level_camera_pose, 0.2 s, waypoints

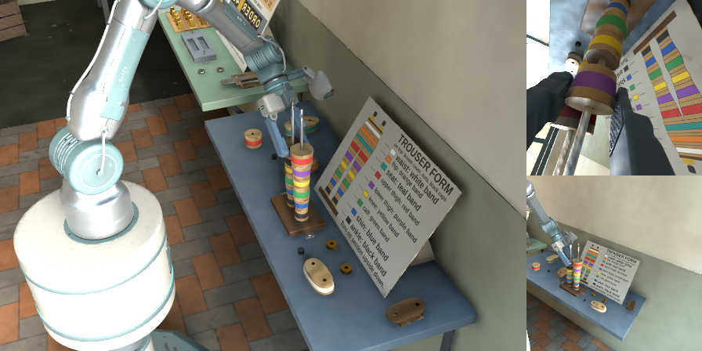R 68 846 1233, 38 74 -56, 83 -1 55, 47. Base. Camera 1041, -2 60 80, 100 4 0
R517711558538574444583499555047 B500500500

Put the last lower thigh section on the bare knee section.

R517716558538574445583499555038
